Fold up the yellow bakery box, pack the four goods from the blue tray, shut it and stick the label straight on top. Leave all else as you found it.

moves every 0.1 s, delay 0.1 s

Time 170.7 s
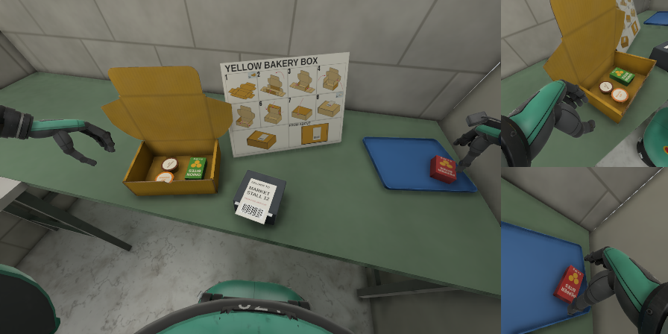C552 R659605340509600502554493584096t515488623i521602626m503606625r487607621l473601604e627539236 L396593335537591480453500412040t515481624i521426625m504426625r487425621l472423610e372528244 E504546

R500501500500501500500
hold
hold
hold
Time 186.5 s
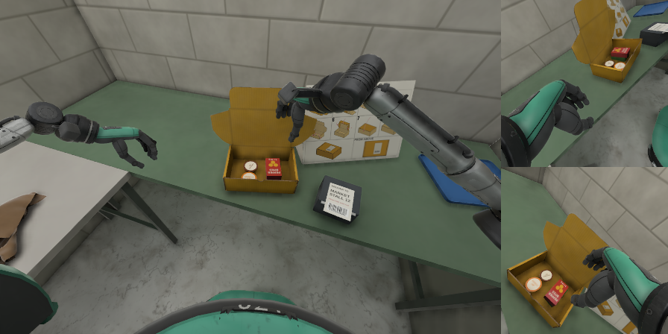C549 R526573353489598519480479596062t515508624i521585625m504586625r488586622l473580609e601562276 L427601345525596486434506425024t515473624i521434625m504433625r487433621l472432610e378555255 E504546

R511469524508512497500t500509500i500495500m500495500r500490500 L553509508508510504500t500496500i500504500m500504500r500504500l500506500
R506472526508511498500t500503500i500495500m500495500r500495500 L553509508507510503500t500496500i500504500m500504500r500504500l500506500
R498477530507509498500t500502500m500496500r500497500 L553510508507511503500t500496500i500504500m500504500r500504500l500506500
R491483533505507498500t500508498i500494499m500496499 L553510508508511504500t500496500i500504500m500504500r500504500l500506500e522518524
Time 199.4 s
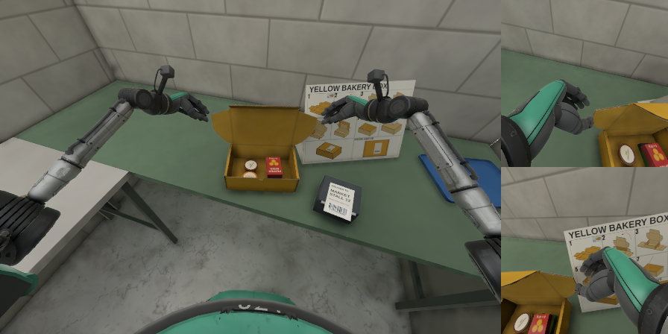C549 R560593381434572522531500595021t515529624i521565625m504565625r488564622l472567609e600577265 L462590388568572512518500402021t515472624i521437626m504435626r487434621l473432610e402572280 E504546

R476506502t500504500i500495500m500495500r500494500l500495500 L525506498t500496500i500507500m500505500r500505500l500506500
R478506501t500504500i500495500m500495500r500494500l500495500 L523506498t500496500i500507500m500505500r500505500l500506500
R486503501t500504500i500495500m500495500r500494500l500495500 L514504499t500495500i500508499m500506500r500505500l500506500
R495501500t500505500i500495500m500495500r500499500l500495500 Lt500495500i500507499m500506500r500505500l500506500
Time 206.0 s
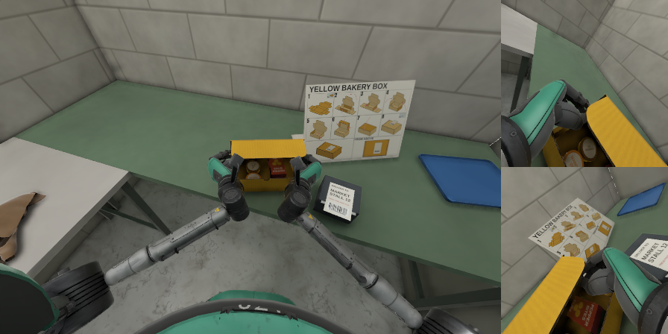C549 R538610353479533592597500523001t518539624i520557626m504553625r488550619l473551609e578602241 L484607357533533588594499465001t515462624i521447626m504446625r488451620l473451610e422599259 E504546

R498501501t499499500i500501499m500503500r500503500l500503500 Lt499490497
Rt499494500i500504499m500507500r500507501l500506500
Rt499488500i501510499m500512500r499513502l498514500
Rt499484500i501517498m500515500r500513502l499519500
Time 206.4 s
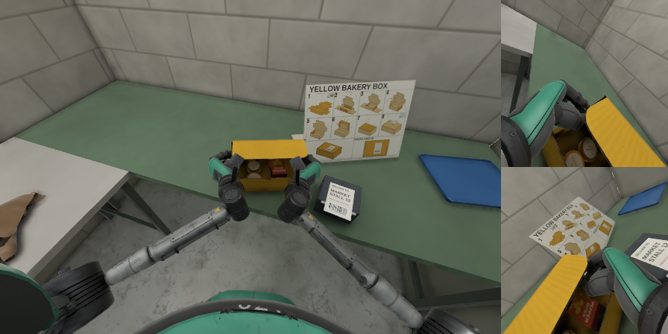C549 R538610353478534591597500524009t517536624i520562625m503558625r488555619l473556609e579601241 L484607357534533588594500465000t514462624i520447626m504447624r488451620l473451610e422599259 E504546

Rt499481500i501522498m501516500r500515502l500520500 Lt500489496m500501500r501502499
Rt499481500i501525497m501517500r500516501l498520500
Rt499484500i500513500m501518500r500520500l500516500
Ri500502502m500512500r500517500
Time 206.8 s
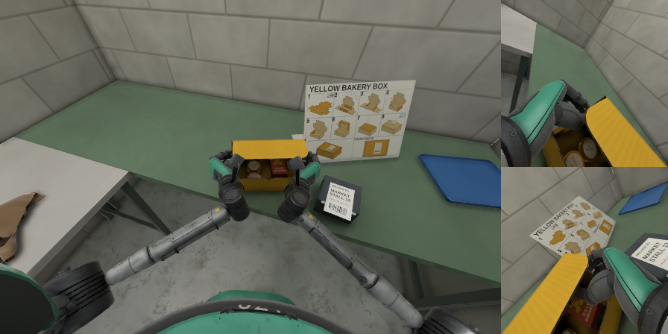C549 R538610353477534591597500524055t515514624i521589623m504579625r487576622l471582610e579601241 L484607357534533588594500465000t514462624i520447626m504447625r488451620l473451610e422599259 E504546

Rm500505500
Ri500496501r500503500
Rm500499500r500499500
Rr500498500
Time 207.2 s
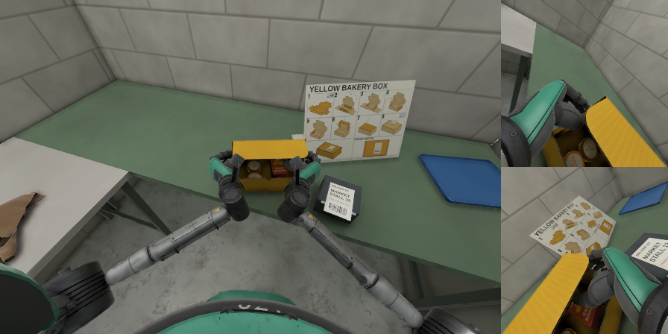C549 R538610353477534591597500525064t515507624i521586625m504587625r488587622l472589609e579601241 L484607357534533588593500464000t514463624i520447626m504447624r488451620l473451610e422599259 E504546

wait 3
R501499498
R507496489498496500500
R514493480496492499500
R518490476495489497500
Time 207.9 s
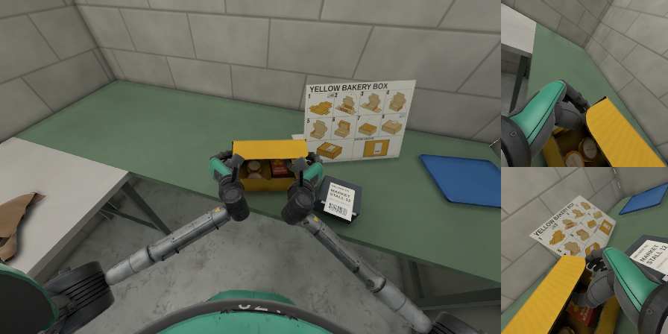C549 R540609349472537589595500530064t515507624i521586625m504587625r488587622l472588609e585600237 L484607357534533588593499464000t514463624i520447626m504447624r488451620l473451610e422599259 E504546

R520489477493488496500e544478482
R521488484491487495500e546472490
R523487492489487494500e544467497
R523487498489487493500 Lt501489496
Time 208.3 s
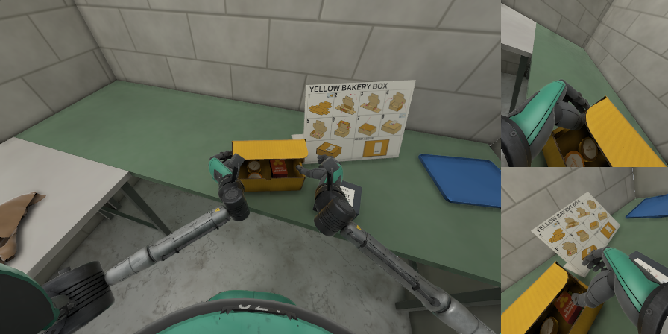C549 R548604342460550577589499546064t515507624i521586625m504587625r488587622l472588609e603589232 L484607357534533588593500464000t514463624i520447626m504447624r488451620l473451610e422599259 E504546

R523486500489487492500
R520486501488487491500
R517485502488487491500
R512485503489487491500
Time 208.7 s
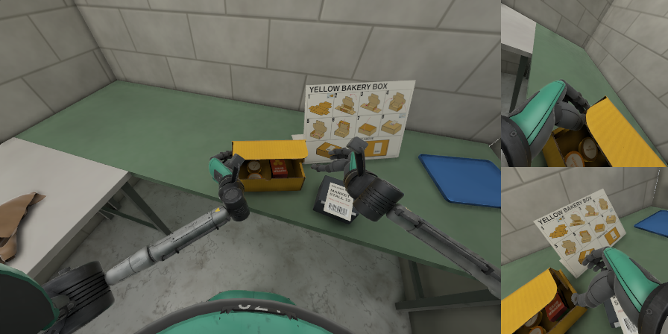C549 R556599341454566559578498563064t515507624i521586625m504587625r488587622l472588609e616574234 L484607357534533588593500464000t515463624i520447626m504447624r488451620l473451610e422599259 E504546

R507485504490487490500
R500484506491487489500
R495483508491487489500 Lm500500501
R490482509491487488500
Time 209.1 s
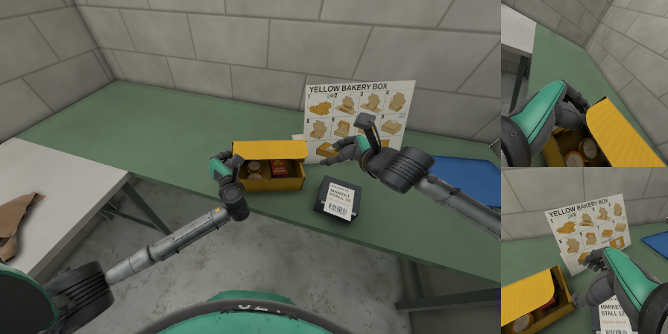C549 R557594343456580540565497576064t515507624i521586625m504587625r488587622l472588609e619567241 L484607357534533588593500464000t515463624i520447626m504447625r488451620l473451610e422599259 E504546

R488482509492487488500
R486483509493487488500
R485483510493487488500
R483483510492486488500
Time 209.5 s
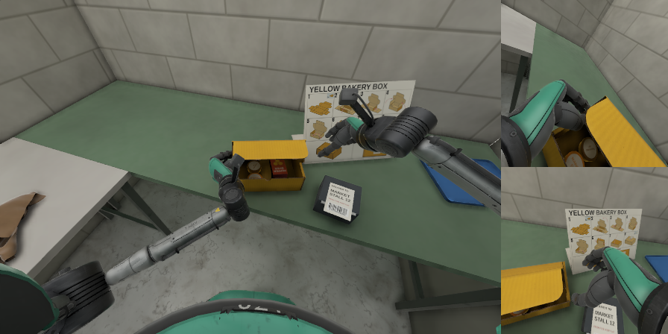C549 R552587346465591523549497587064t515507624i521586625m504587625r488587622l472588609e615567254 L484607357534533588593500464000t515463624i520447626m504447625r488451620l473451610e422599259 E504546

R480485510492486488500
R476488510492486489500
R472491510492486491500
R464496510492485493500
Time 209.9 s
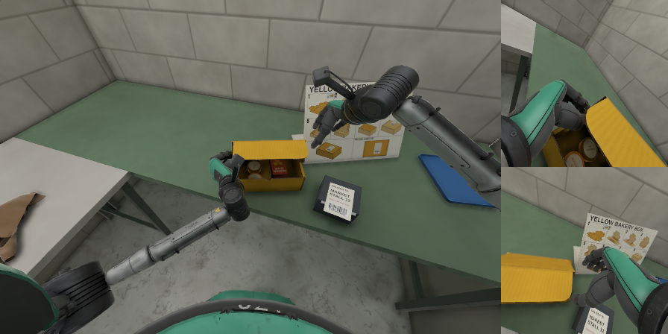C549 R543582350477597505529502596064t515507624i521586625m504587625r488587622l472588609e606566269 L484607357534533588593500464000t515463624i520448626m504447625r488451620l473451610e422599259 E504546

R457501509492484494500
R452504509492484494500
R451505508492484495500
R453505507492485496500e464491528
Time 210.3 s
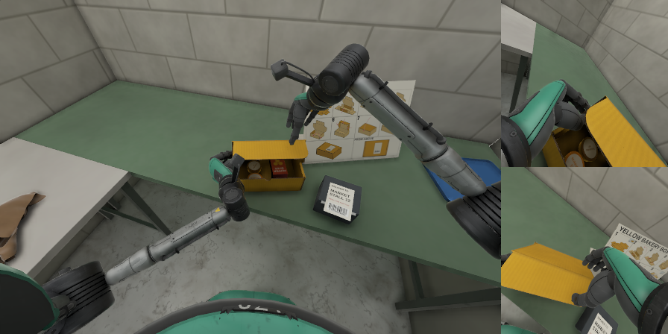C549 R524583353486598488507513599064t515507624i521586625m504587625r488587622l472588609e591564283 L484607357534533588593500464000t515463624i520448626m504447625r488451620l473451610e422599259 E504546

R459504506493486497500
R475502504496492498500
hold
L502503500499501501500
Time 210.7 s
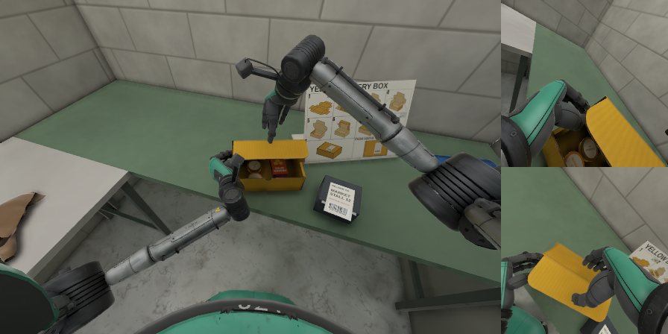C549 R513584354491597480495520598064t515507624i521586625m504587625r488587622l472588609e581561290 L484607357534533588593499464001t515463624i520448626m504447625r488452620l473451610e422599259 E504546

hold
hold
Lt502488497m500501499
hold
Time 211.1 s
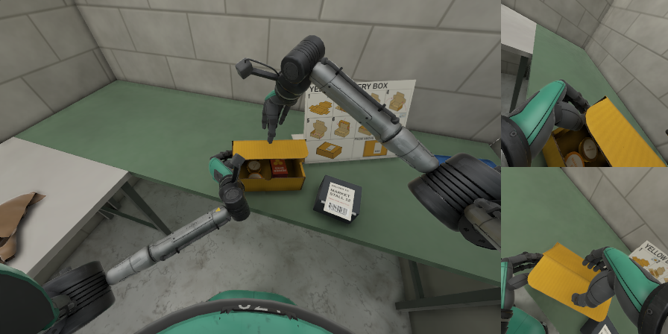C549 R513584354491598480495520598064t515507624i521586625m504587625r488587622l472588609e581561290 L484607357533533588594500465000t515463624i520448626m504448625r488452620l473451610e422599259 E504546

hold
R501500501
R502501501
hold
hold
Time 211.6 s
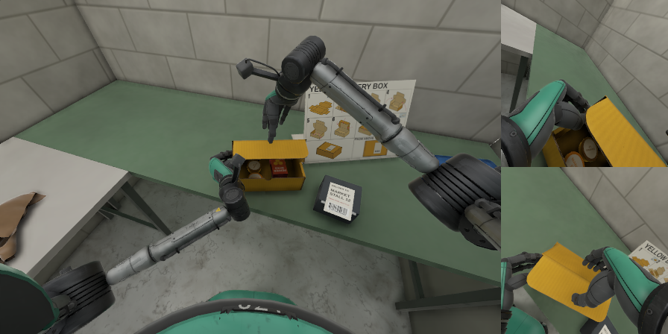C549 R513584354491598480495520598064t515507624i521586625m504587625r488587622l472588609e582561289 L484607357533533588594500465000t515463624i520448626m504447625r488452620l473451610e422599259 E504546

R500499500
hold
R501504499
R503513497502500500500
R505520495503500500500
R505520495
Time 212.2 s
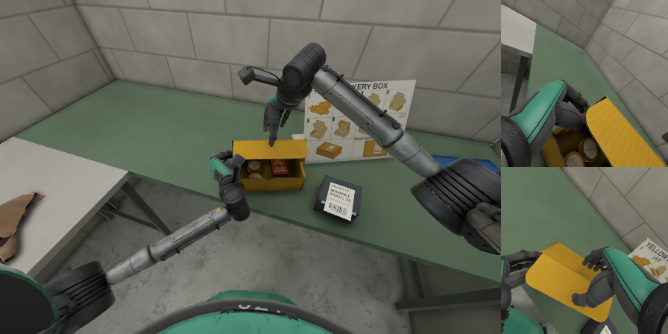C549 R514589353491598482495517598064t515507624i521586625m504587625r488587622l472588609e584564287 L484607357533533588594500465000t515463624i520448626m504447625r488452620l473451610e422599259 E504546

R504517497502500500500
R502514499
R500510500
R500505500
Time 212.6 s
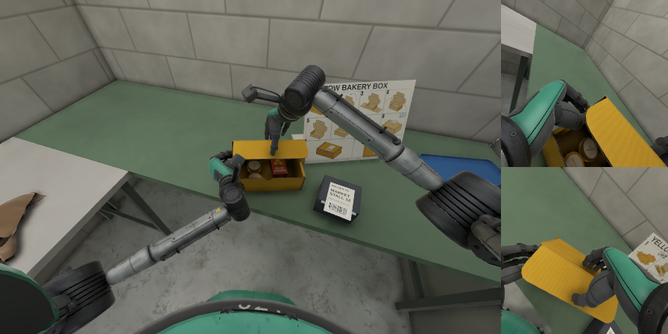C549 R515595352491598484495515599065t515507624i521586625m504587625r488587622l472588609e586567285 L484607357533533588594500465000t515463624i520448626m504447625r488452620l473451610e422599259 E504546

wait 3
Rt501501501m500499501 L501502500t500494498i500506498r500500499
Rm500498501 Lt501500500i500501500m500501500r500501500
Lt500501500i500499500m500499500r500499500l500499500
Rt500501500 Lt500502500i499499500m500498500r500498500l500498500
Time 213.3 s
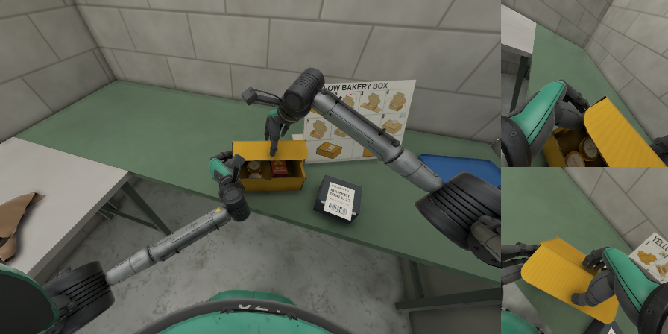C549 R515595352491598484495515599064t515507625i521586625m504587626r488587622l472588609e586567285 L484607357534534588593500464003t515464625i521446626m504447625r488451620l473451610e422599259 E504546

Rt500503500i500497501r500495500l500496500 Lt500502500i500498500m500497500r500497500l500497500
Rt500506499i500495500r500494500l500494500 Lt500503500i500498499m500496500r500497500l500496500
Lt500507500i500486500m500491500r500490501l499488500
Lt500512500i500481498m500486500r500485501l499484500
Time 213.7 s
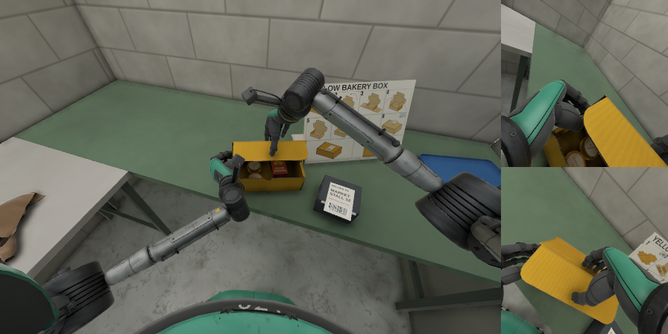C549 R515595352491598484495515599058t515511624i521583625m504586626r488582622l472583609e586567285 L484608357534534588593500464011t515468625i520442626m504442625r488446620l473445609e422599259 E504546

Rt500505500i500494500m500495499r500495500l500496500 Lt500516500i500481499m500484500r500481502l498480500
Rr500494500l500496500 Lt500518499i501485499m500483500r499480501l500480500
Rt500503500r500499500l500496500 Lt500518499i501486500m500482500r499479501l499479500
Rm500497500r500499500l500497500 Lt500518500i500484501m500481501r500484501l500484499
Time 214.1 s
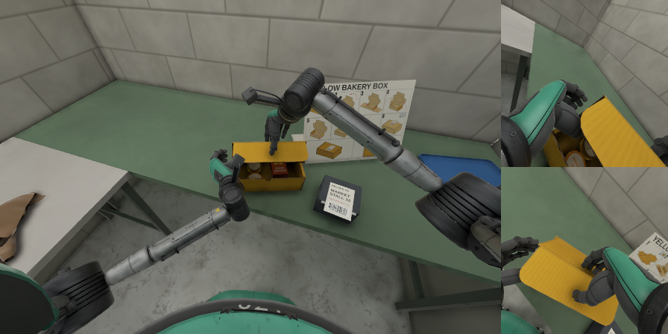C549 R515595352491598484495516599051t515514624i521579625m504582625r488579622l472579609e586567284 L484608357534534588593500464053t515488624i521419625m504421625r488421622l471418610e422599259 E504546

Rm500497500l500497500 Lt500518500i500483500m500481500r500481500l501486497
Rt499500500 Lt500518499i500484500m500482500r500480499l502489495
Lt500513498i500489499m500485499r500482499l500485493
Rt500499500 Lt500507499i500493499m500491500
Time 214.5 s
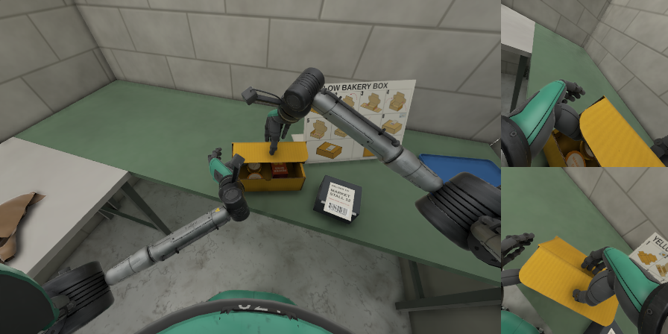C549 R515595352491598484495516599050t515514624i521578625m504581625r488578622l472576609e586567284 L484608357534534588593500464096t515510623i521398625m504398625r488397622l473403606e422599259 E504546

Li500496499l499493496
Ri500499500 Ll500498499
Rt500499500
Rm500499500 Ll500499500
hold
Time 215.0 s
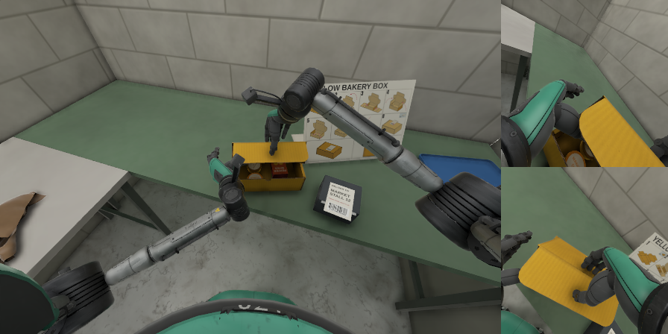C549 R515595352491598484495515599051t515513624i521578625m504581625r488578622l472576609e586567284 L484608357534534588593500464096t515512623i521394624m504394625r488393621l472396602e422599259 E504546

L500499499
hold
L500499499
L500498493499500500500
L501495481498500501500e494500494
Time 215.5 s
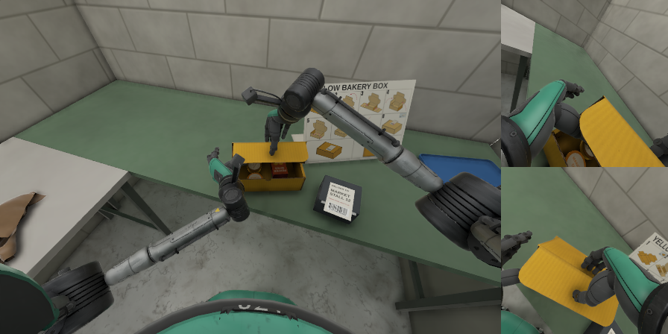C549 R515595352491598484495515599051t515513624i521578625m504581625r488578622l472576609e586567284 L484607355534535587593500463096t515512623i521394624m504394625r488393621l472397603e422599258 E504546

L501492472497500501500e492500490
L500491468496500502500e493500488
L495492472494502503500e486498489
L486492480492507506500
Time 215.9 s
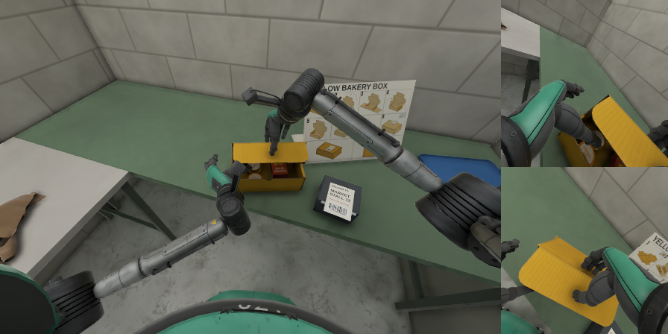C549 R515595352491598484495516599051t515513624i521578625m504581625r488578622l472576609e586567285 L484605344534541585593500462096t515512623i521394624m504394625r488393621l472397603e418599254 E504546

L478492489490511509500
L474492496490513510500
L473493500490514509500
L474493502490514509500
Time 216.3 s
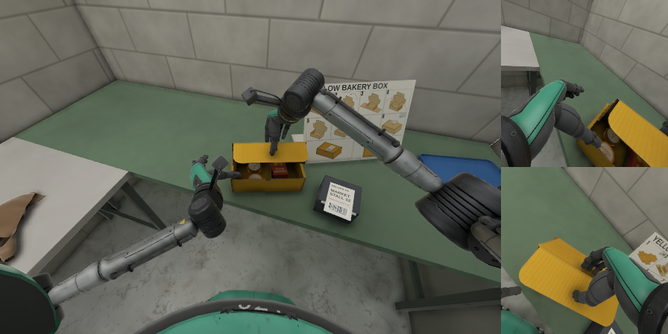C549 R515595352491598484495516599051t515513624i521578625m504581625r488578622l472576609e586567284 L474602340542557571584505446096t515512623i521394624m504394626r488393621l472397603e402590252 E504546

L476493503491515510500e462464503
L478493504492515510500e465462504
L481495507493516509500
Rt500501500m500498500l500501500 L485496509494516509500
